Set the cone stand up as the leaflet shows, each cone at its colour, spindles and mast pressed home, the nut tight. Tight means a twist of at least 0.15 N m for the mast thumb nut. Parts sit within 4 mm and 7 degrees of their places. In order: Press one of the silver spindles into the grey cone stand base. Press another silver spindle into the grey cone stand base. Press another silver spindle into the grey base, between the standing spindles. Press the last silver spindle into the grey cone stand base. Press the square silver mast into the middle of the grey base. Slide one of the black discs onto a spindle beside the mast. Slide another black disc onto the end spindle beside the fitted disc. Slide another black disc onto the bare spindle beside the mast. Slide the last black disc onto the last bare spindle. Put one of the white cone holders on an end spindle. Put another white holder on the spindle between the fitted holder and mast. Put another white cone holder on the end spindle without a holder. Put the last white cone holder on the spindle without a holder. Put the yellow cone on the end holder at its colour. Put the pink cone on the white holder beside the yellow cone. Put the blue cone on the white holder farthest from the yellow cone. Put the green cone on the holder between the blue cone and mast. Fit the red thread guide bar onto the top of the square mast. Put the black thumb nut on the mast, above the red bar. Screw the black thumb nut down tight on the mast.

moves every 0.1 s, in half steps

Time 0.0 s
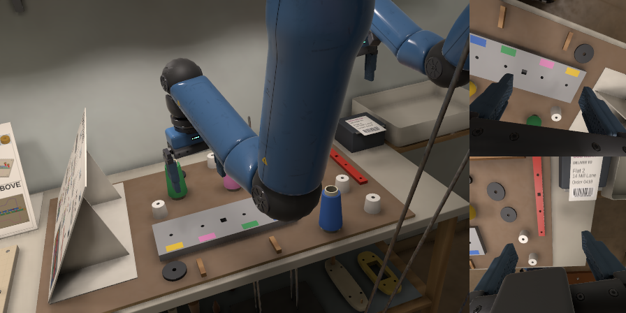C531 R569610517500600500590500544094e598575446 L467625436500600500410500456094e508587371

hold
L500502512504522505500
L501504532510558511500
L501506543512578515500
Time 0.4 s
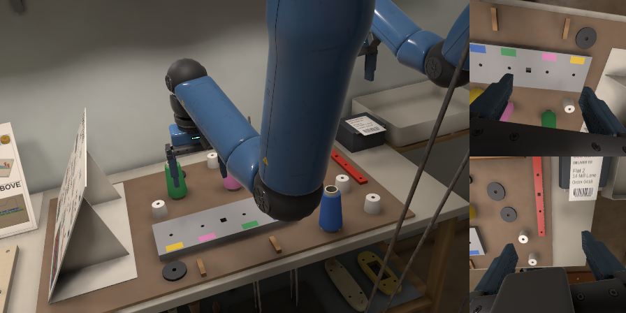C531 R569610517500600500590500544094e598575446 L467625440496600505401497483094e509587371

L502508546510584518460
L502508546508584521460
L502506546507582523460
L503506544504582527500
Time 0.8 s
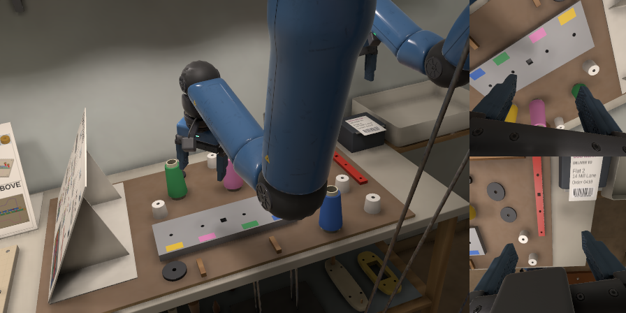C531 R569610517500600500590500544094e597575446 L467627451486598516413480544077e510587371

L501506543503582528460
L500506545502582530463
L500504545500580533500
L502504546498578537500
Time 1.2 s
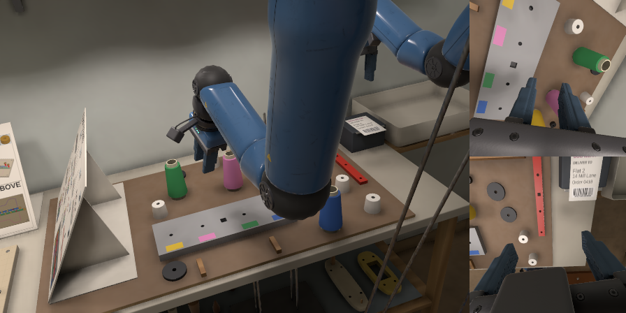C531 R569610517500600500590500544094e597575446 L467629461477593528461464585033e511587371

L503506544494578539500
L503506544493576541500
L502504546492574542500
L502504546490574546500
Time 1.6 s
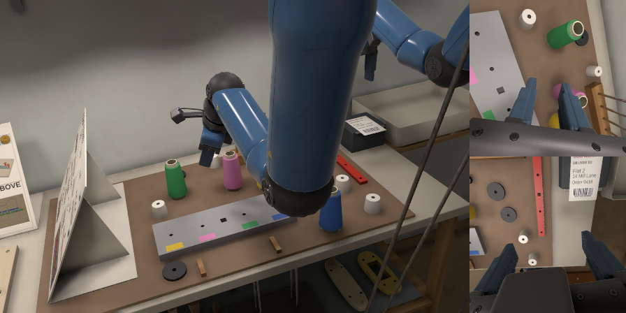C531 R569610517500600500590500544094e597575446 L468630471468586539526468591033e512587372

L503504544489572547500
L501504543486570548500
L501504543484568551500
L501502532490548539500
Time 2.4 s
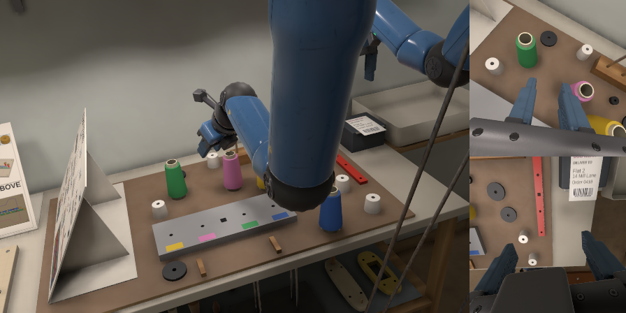C531 R569610517500600500590500544094e597575446 L468631481459577550578500563033e513586375

B502497497
B508489491
B515478483
B521470477
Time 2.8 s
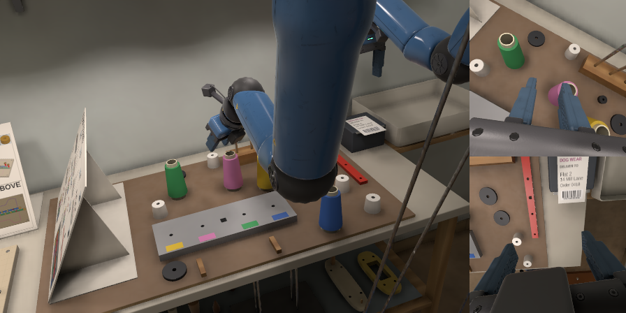C531 R578609522501600501591499540094e603575450 L476631491462576552580499560033e516586382

B525464472
B527462470
B525464472
B521470476
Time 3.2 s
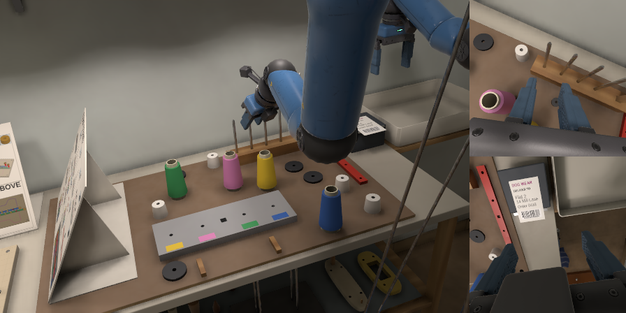C531 R604611541500600499595500532094e620575465 L499632518466577554585501553033e528586404

B515478482
B507489491
hold
hold
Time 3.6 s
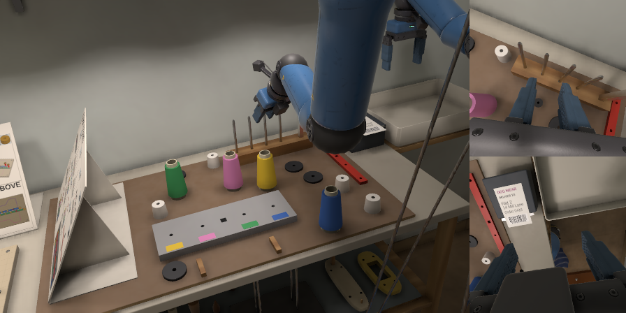C531 R610610544500600500595500530094e628575469 L505631523467577555586500551033e533586412

L495498496
hold
hold
hold
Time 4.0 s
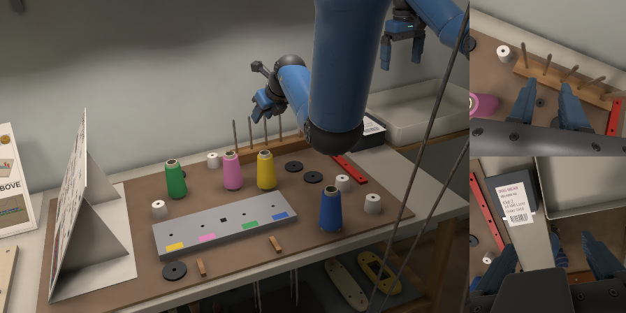C531 R609610543500600500595500530094e627575469 L504631523467577555586500551033e533586411

hold
hold
hold
L500502500
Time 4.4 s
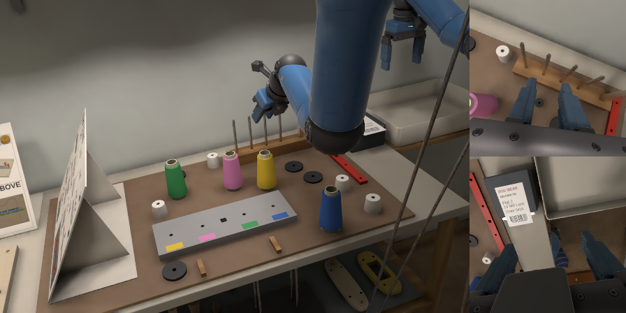C531 R610610543500600500595500530094e627575469 L504631523467577555586500551033e533586411

L506522516500502500500
L512544532500504500500
L516558542500504500500
L517566545500504500500
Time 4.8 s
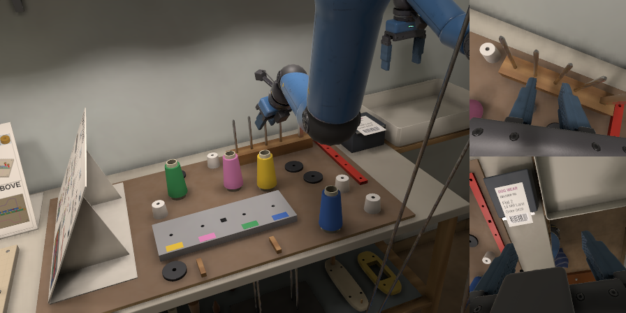C531 R610610544500600500595500530094e627575469 L507642530468577556587500549033e533585417

L515560540500506500500
L512546532
L506524516
hold
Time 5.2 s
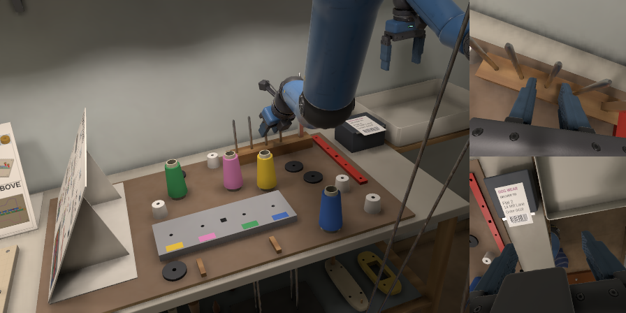C531 R610610544500600500595500530094e627575469 L509650536470577557588500547033e533581427

hold
hold
L495514511
L491528525500502500500
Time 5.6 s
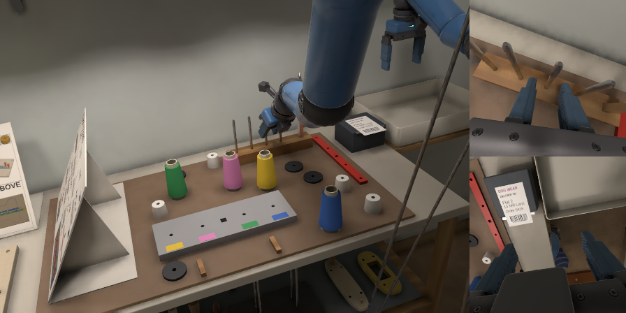C531 R610610543500600500595500530094e627575469 L509652538470577557588500547033e533580428

L489530526
L488528521500500500467
L494520515
L497508507
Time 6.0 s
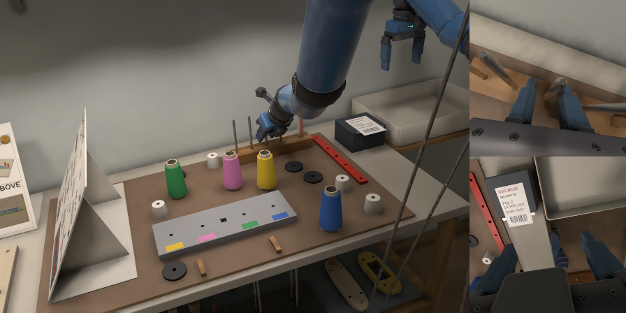C531 R610610544500600500595500530094e627575469 L507657542470577557589500547033e531575438

L499502502
hold
hold
hold
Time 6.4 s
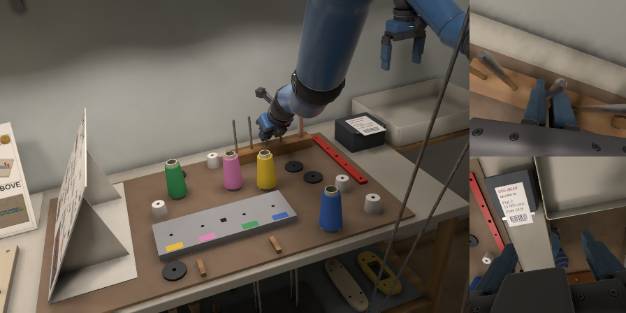C531 R610610544500600500595500530094e627575469 L506658542470577557589500546011e531575439

hold
hold
hold
L500466500
L500432500
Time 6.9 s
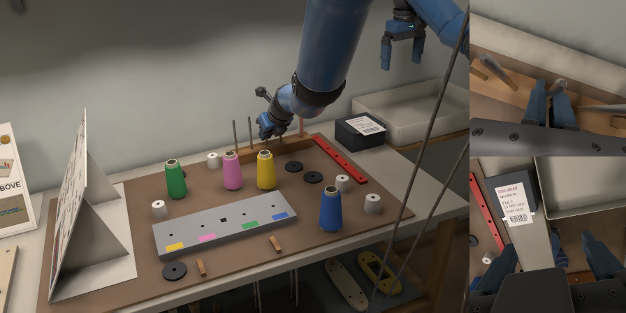C531 R610610544500600500595500530094e627575469 L506655542470577557589500546011e531576437

L500416491
L499414482
L498426460500496500500
L498446436500494500500
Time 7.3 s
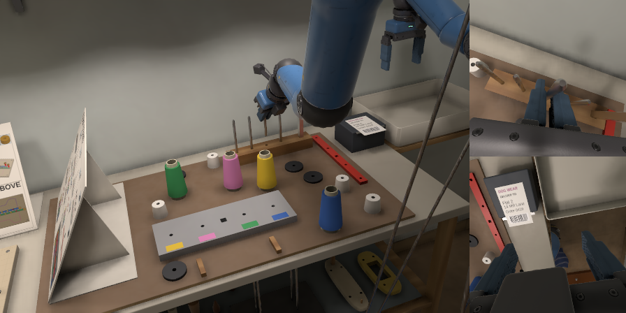C531 R610610544500600500595500530094e627575469 L506637538470577557588500547011e532582426

L499460414500494500500
L497466403500494500500
L495468397500492500500
L495470397500492500500
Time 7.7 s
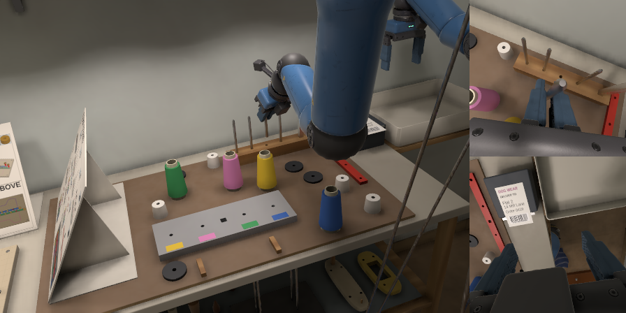C531 R610610544500600500595500530094e627575469 L506629517468577555586499551011e534588405

L496476395499492502500
L496486395499492502500
L498502396500492500500
L496518400500492500500
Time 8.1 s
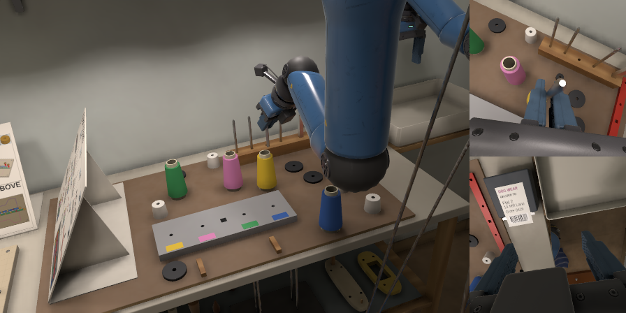C531 R610610544500600500595500530094e627575469 L506626495464577554583500556011e536589384

L497542409500494500500
L498562416500494500500
L499574423
L498574431500496500500
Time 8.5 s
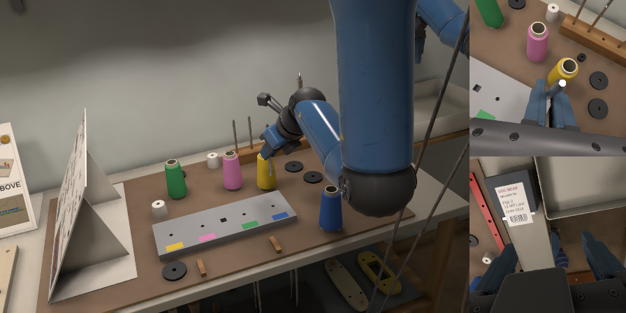C531 R610610544500600500595500530094e627575469 L505638476462577552581499559011e539586366

L498570445499496502500
L501558459
L502532477500498500500
hold
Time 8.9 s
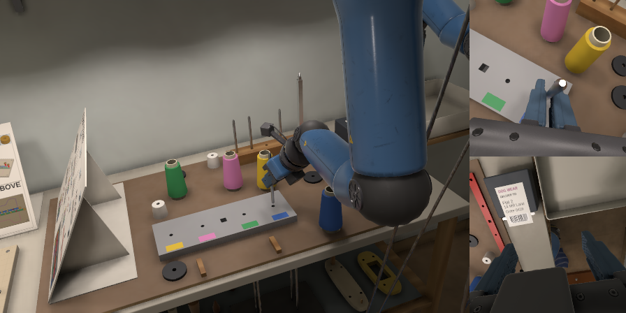C531 R610610544500600500595500530094e627575469 L505650467461576551579500561011e541584360

L500500500
hold
hold
hold
L500504500
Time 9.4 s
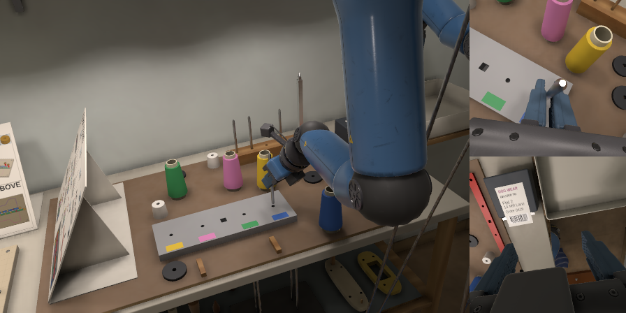C531 R610610544500600500595500530094e627575469 L505650467461576551579500561011e541584360

L500510500
L500516500
L500516500
L500510500
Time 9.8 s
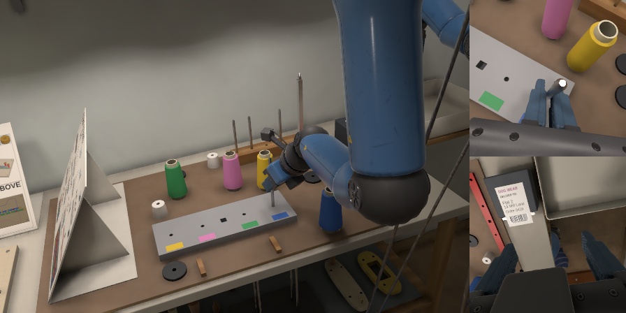C531 R610610544500600500595500530094e627575469 L505653467461576551579500561011e540584361

L500504500
hold
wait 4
L502498501
hold
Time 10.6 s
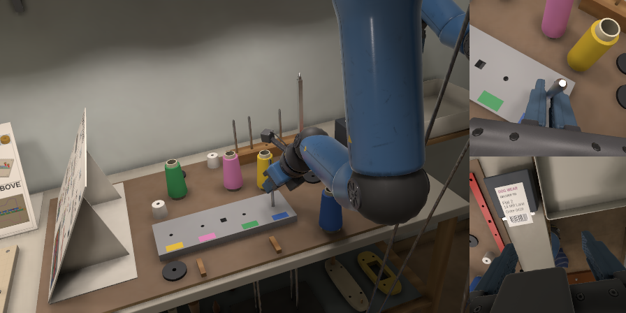C531 R610610544500600500595500530094e627575469 L505654467461576551579500561011e540584361

hold
L500508500
L500518500
L500522500
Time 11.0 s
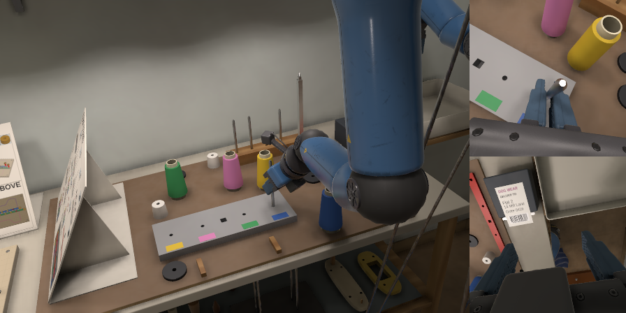C531 R610610544500600500595500530094e627575469 L505655467461576551579500561011e540584362

L501520498
L501522494
L501518498
L501508498
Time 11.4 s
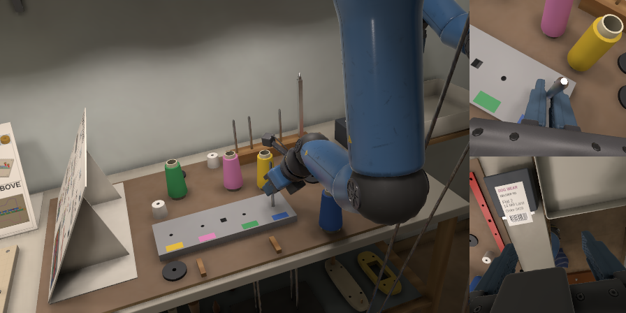C531 R610610543500600500595500530094e627575469 L505656467460575552579499561011e540585363

L501498498
L501494498496500498500
hold
hold
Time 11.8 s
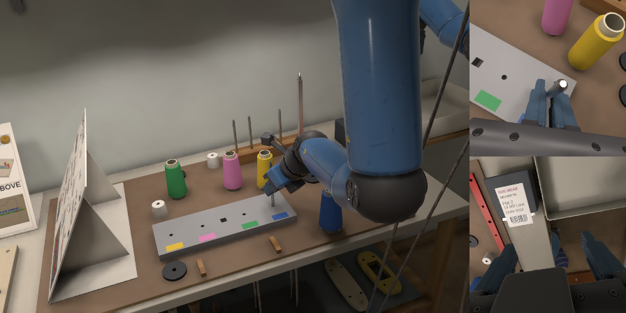C531 R610610544500600500595500530094e627575469 L505656467461577551579500561011e540585362

L500494500502500501512
hold
hold
hold
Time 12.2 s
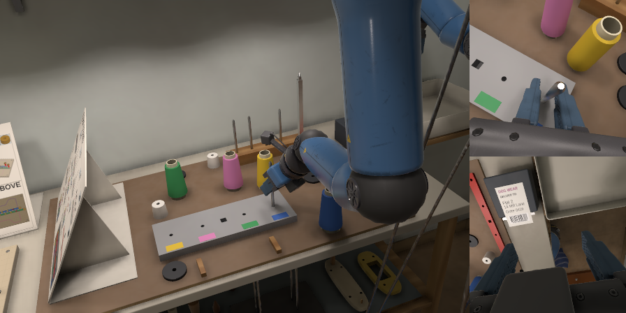C531 R610610544500600500595500530094e627575469 L505655467461576551579500561023e540584362

L502496496
L500466500
L498432504
L499408508
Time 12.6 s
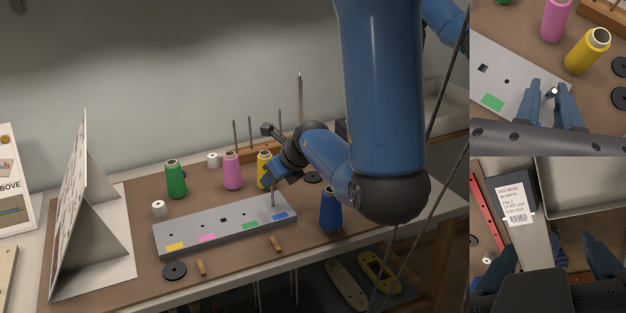C531 R610610544500600500595500530094e627575469 L505647467461576551579500561023e541584360

L500398511
L499408517498502499500
L497432527
L493468550500504500500
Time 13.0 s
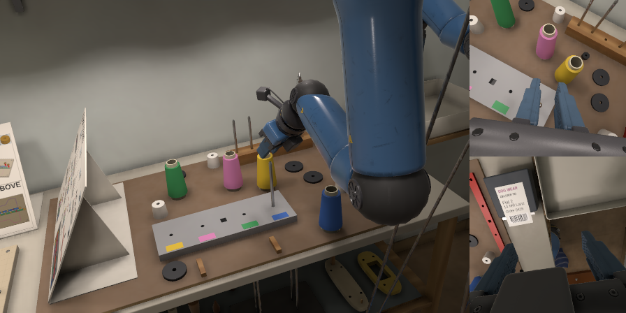C531 R610610544500600500595500530094e627575469 L505628471462577551580500560023e540585362

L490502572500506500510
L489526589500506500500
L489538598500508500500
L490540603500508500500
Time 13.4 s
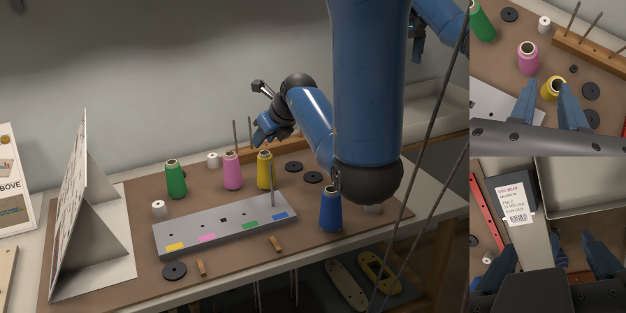C531 R610610544500600500595500530094e627575469 L502632490464577553583500556033e538588380

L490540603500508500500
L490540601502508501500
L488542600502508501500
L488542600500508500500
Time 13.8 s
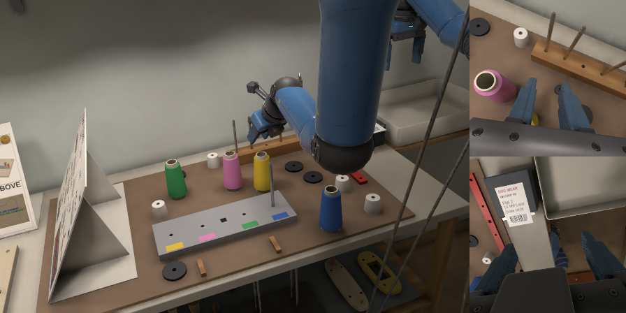C531 R610610544500600500595500530094e627575469 L500641512467577555586500551033e534588402

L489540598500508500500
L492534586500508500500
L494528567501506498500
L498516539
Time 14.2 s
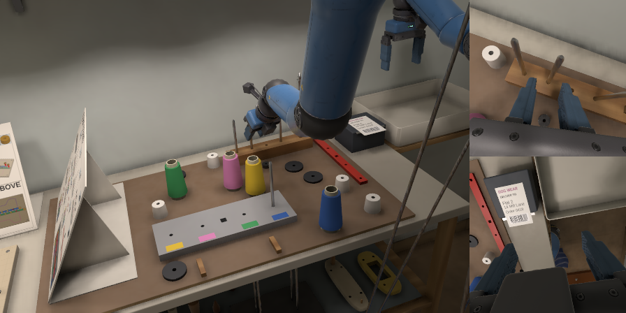C531 R610610544500600500595500530094e627575469 L498649532470577557588500547033e530583423

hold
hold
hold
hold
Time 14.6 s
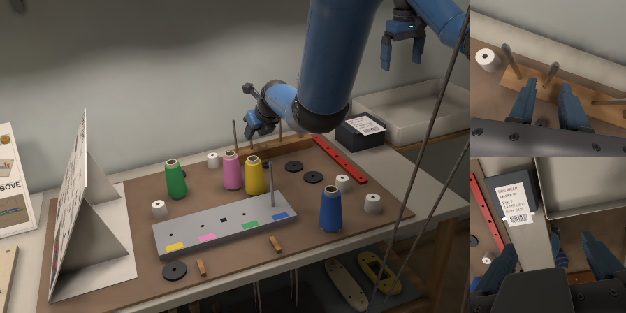C531 R610610544500600500595500530094e627575469 L498650533470577557589500547033e529582424

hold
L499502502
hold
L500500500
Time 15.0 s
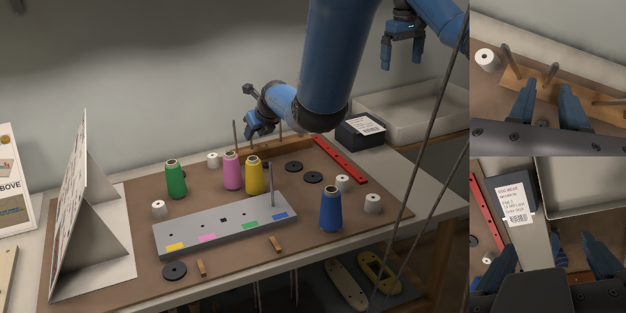C531 R610610544500600500595500530094e627575469 L498650533471577557589500546033e529582424

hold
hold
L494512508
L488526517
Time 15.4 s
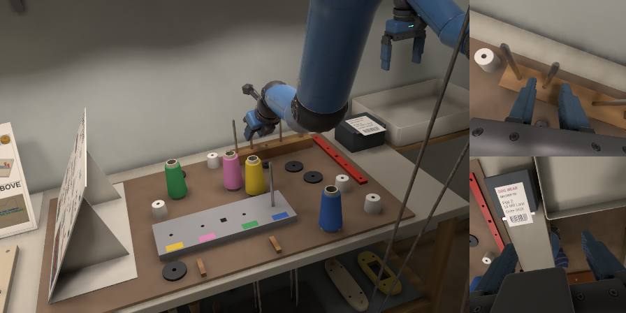C531 R610610544500600500595500530094e627575469 L497651534471577557589500547033e529581426

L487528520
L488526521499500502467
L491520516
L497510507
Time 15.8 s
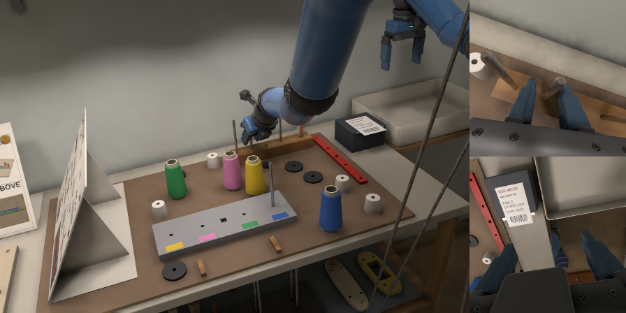C531 R610610544500600500595500530094e627575469 L495657538470577557589500546033e527577434

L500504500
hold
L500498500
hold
